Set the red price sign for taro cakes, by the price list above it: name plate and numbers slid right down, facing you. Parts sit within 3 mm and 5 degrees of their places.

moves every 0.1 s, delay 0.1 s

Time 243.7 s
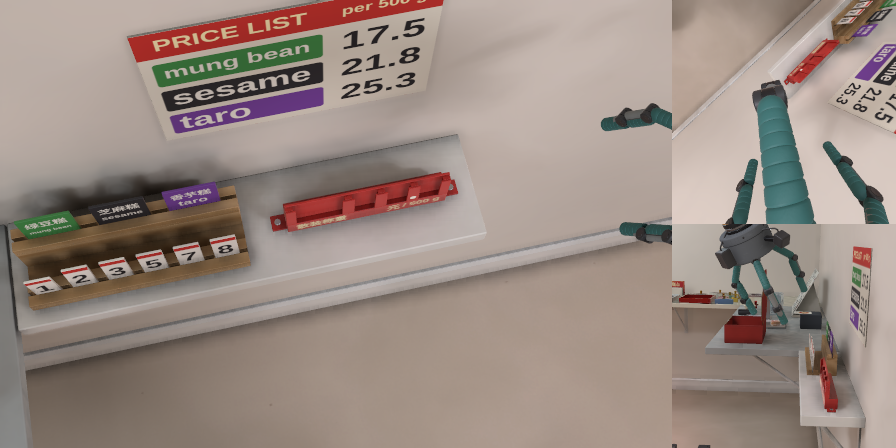C570 R586752362462586535410474465128e605645298

hold
B500503500
B501512500
B503524500
B504536500
B504546500
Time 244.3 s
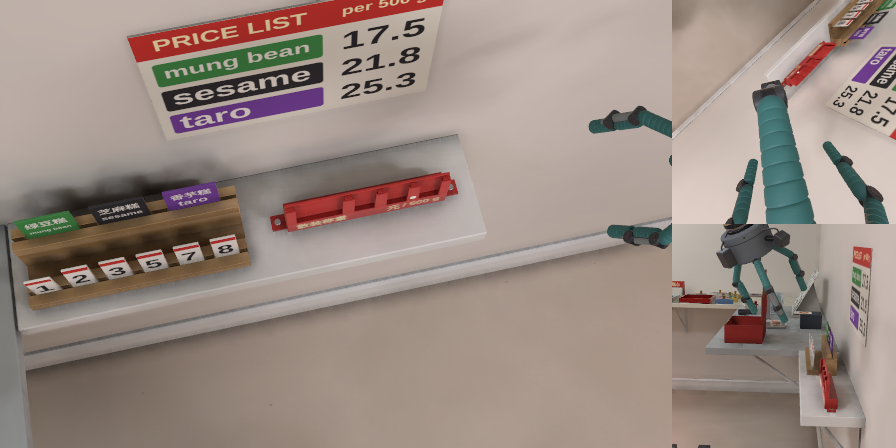C570 R580752360462586535410474466128e600645297

B506554500
B507560499
B506564499
B506565500
B507564500
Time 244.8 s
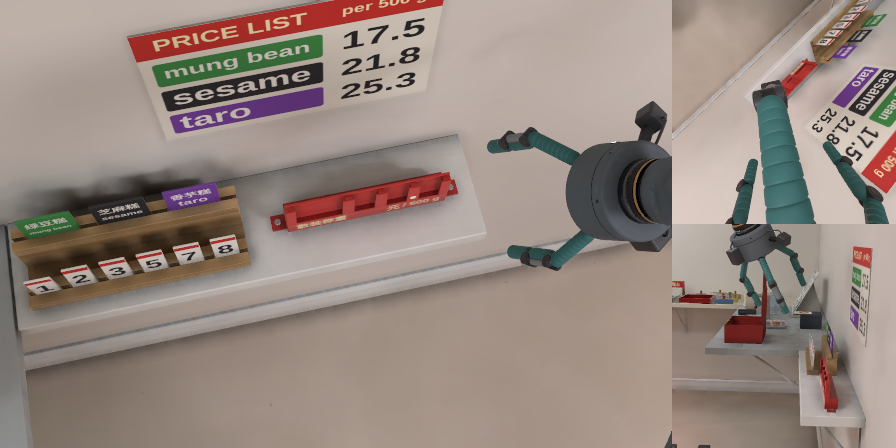C570 R549752354462586535410474466128e571645290

B507561500
B505556500
B504548500
B504539499
B503529499
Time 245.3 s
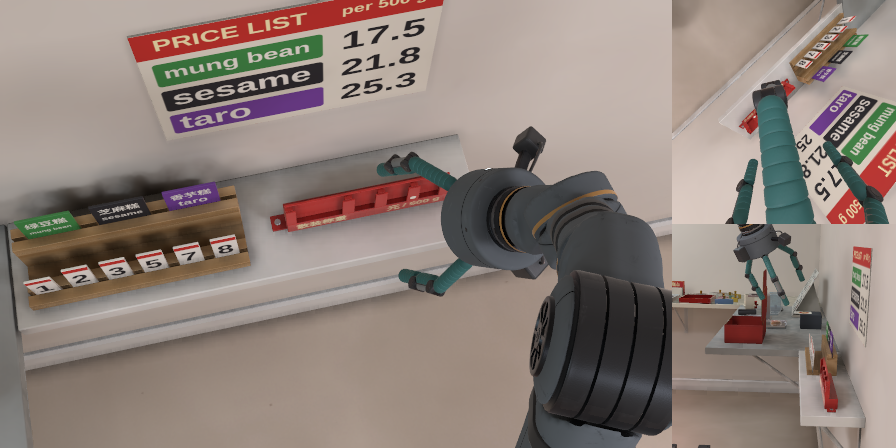C570 R517752346463586535410475466128e536645283

B502517500
hold
hold
B500500500
R500502500
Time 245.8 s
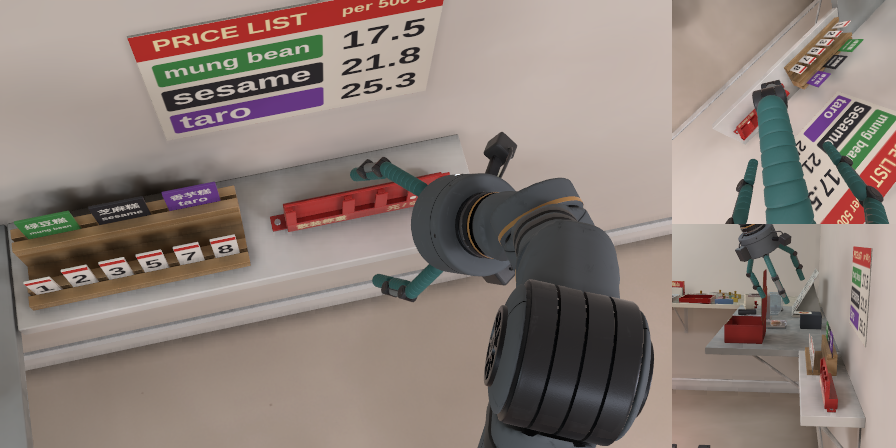C570 R514752346462586535410474466128e532645282

R497508500e500508500
R498515500e499516499
R501521500e500521500
R501526500e501523503
R500526500e500524502
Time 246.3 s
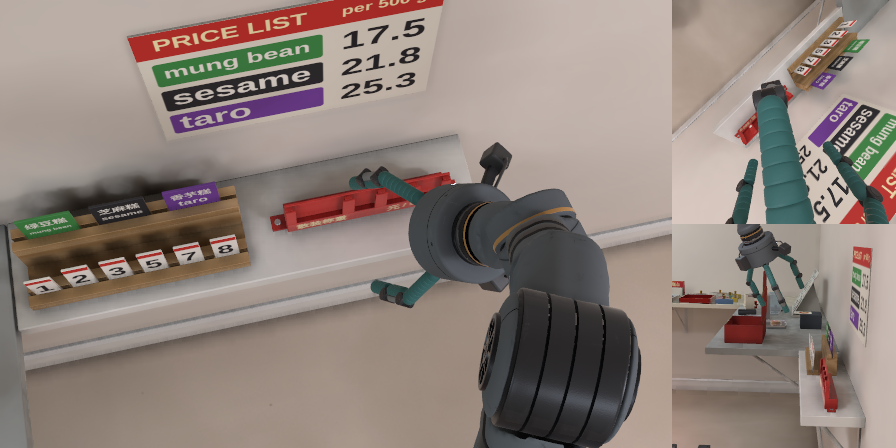C570 R513761346462586535410474466128e532653283

R500522500e500521500
R500520500e500520500
R500520500e500520500
R500520500e499520499
R500518500e499518499
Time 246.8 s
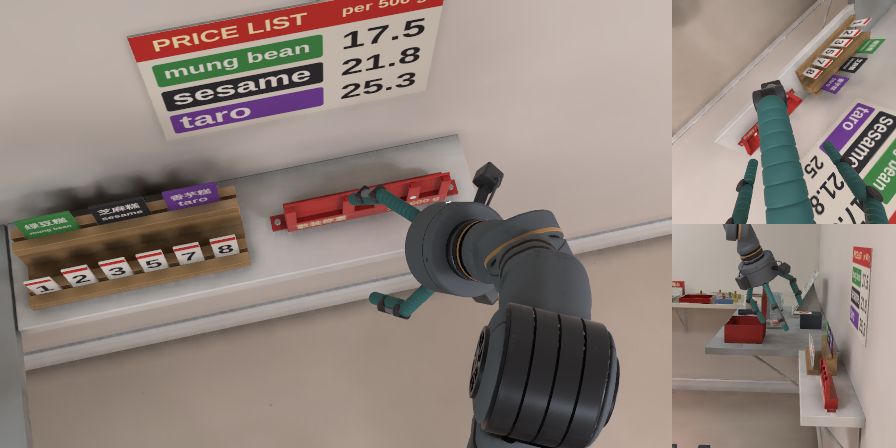C570 R513771346462586535410474466128e532663283

R500515500e500515499
R500516500e500516499
R500519500e500519500
R500520500e500519500
R500515500e500517498
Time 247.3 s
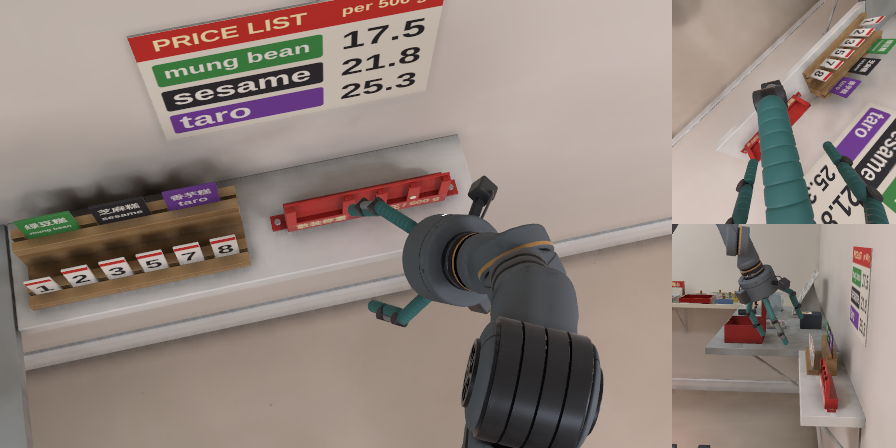C570 R513782346462586535410474466128e532675283

R500508500e499511496
hold
hold
hold
hold
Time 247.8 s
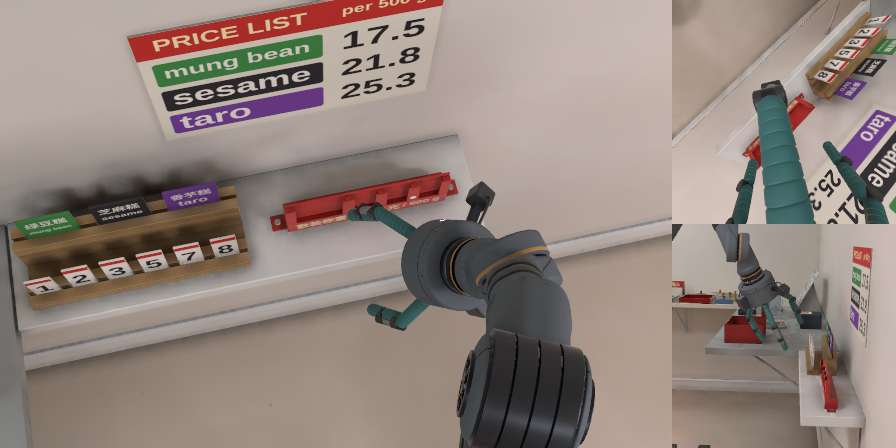C570 R513784346462586535410474466128e532677282

R500500500500499500460
R498500500501496499460
R496499501503492497460
R492499502505486496460
R489498502507480495460
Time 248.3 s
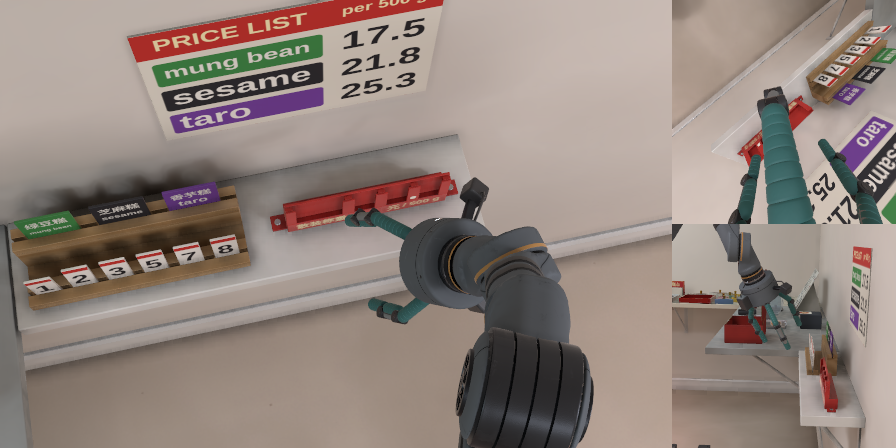C570 R512784346462586534412478457110e531677282

R486497502509474493460
R485496503511470492460
R483497502512468493460
R482497503513468493460
R483496504513467493460
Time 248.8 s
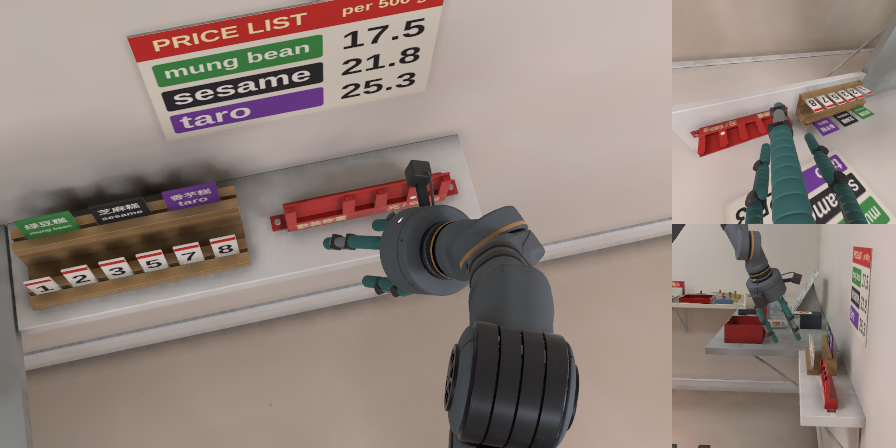C570 R504782347456585529445500416065e529679284

R483496503514467494500
R483496503514467495500
R482496503515467495500
R483496503515468495500
R483496503516468495500
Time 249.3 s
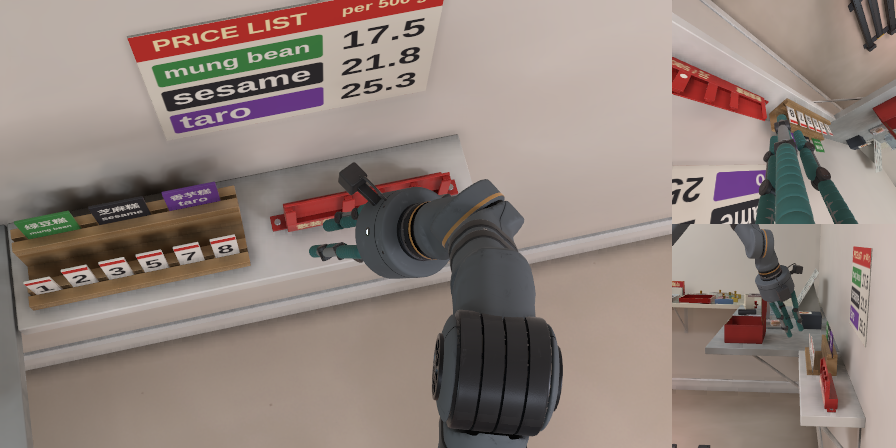C570 R494780349450584523505529404030e527680287

R483496503516467496500
R482496503516467497500
R483496504517468497500
R483496504518468497500
R483496503518469498500
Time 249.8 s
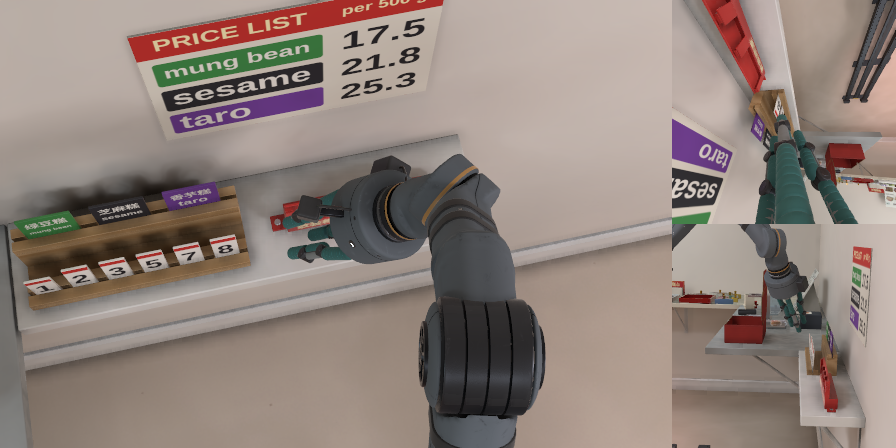C570 R485778350445582516559552438030e525683291

R483496503518469499500
R484497504518469499500
R484497504519468499500
R484498505519469499500
R485498506520469500500
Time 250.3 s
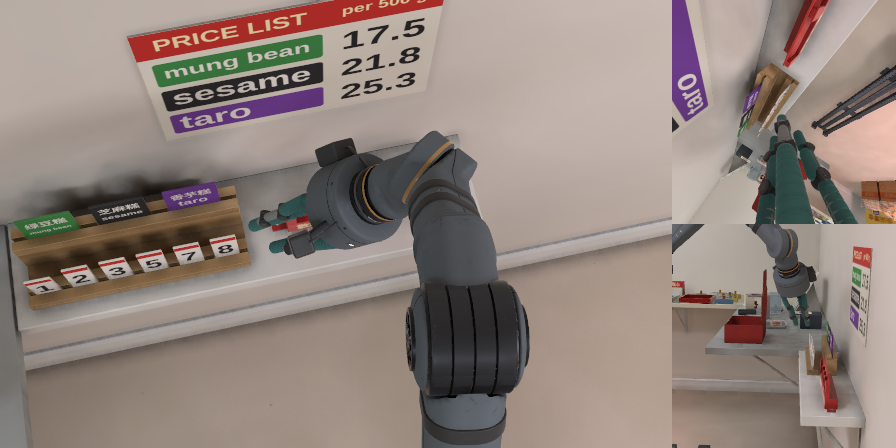C570 R476776352440579510580560501030e522686295

R485499506520469501500
R486499507520470502500
R487500507521470502500
R486502509519472502500
R479506519508483501500
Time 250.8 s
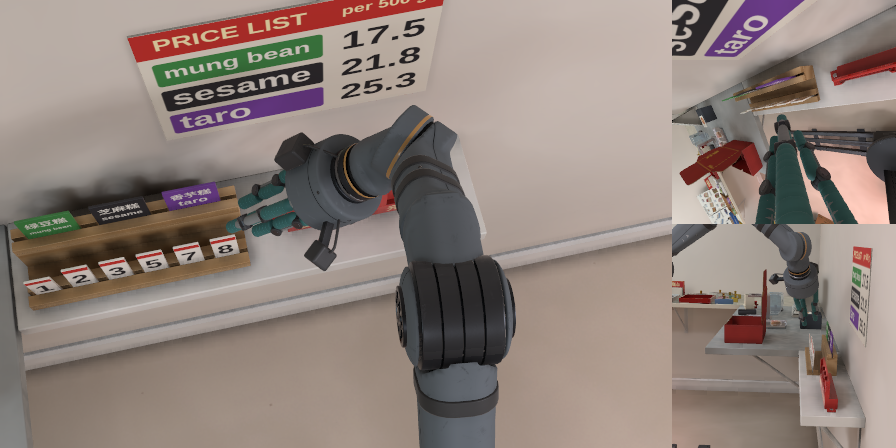C570 R468776356435576503560549564030e521691302

R472511530497494499500
R475515532493499499500
R482515528494501499500
R490510521496502500500
R494506513
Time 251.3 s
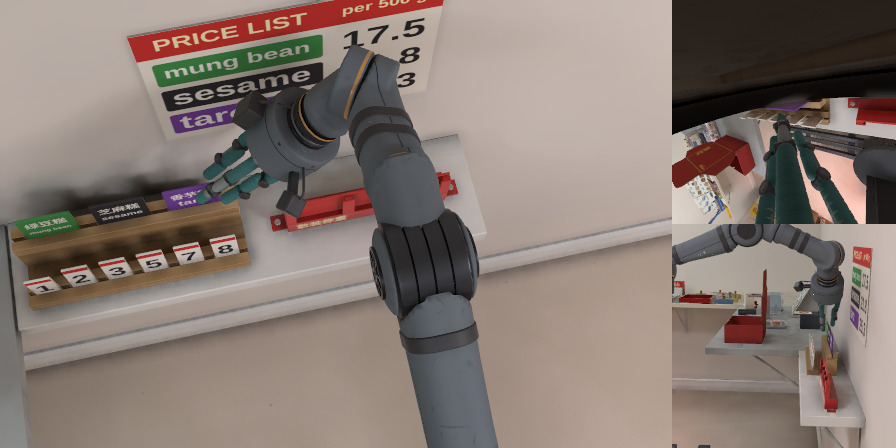C570 R456782369437577492553551568030e517709319

R497503507499501501500
hold
hold
hold
R495504501
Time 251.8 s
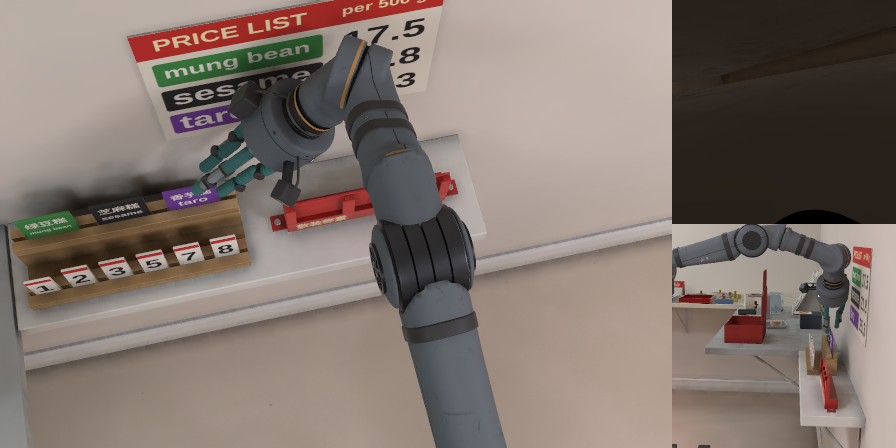C570 R455783372436577491553552567030e517716322

R491509501
R487513500
R487514500
R489516499
R492515500501500500500
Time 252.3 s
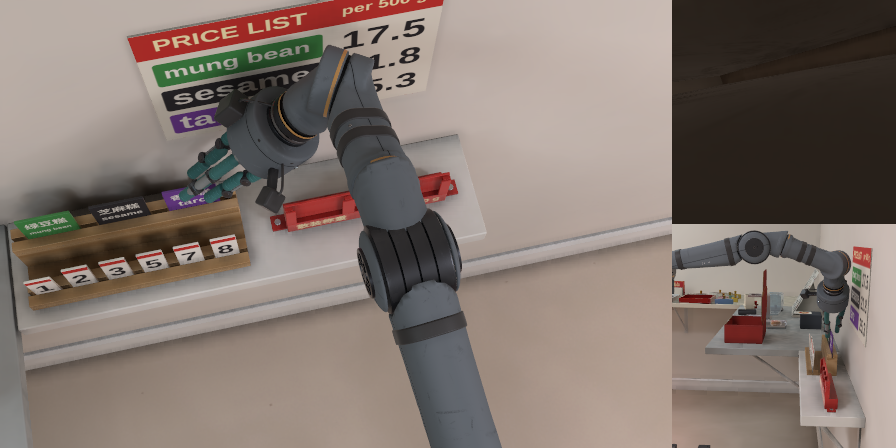C570 R450789372436577491553552567030e515721323

R494513500
R496510500
hold
R500501500
hold
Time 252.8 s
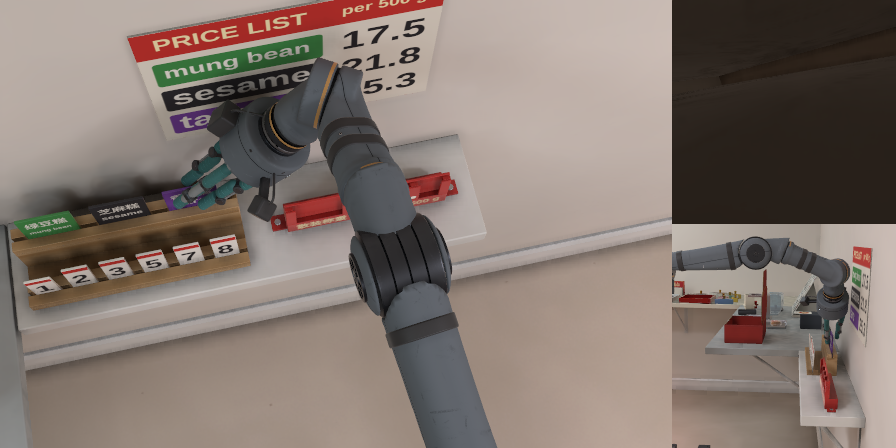C570 R448794371436577491553552567030e513725323

hold
R500500500500500500470
hold
hold
hold
hold
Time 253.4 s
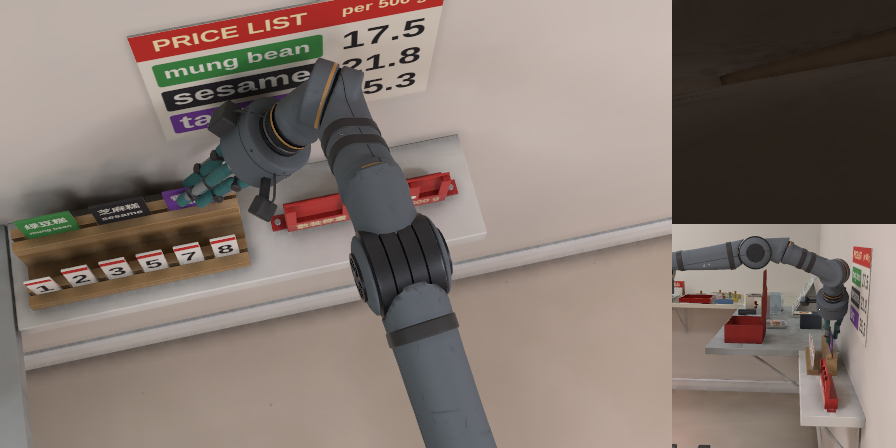C570 R448794371436577491553552567011e513725323

R500499500
R500493500
R501486499
R503481495
R507480490
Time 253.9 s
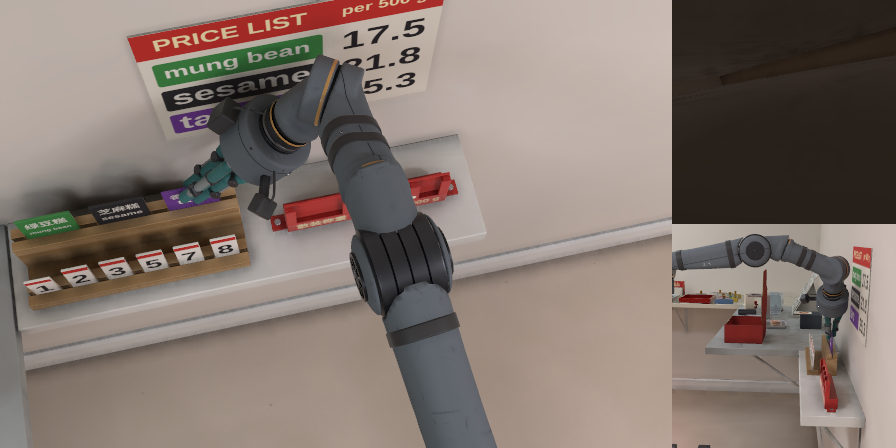C570 R448790371436577492553552567008e513720322

R517484485499499499500
R529490484498499498500e511475489
R541495491497500498500
R547499498496500497500
R550501504496499496500
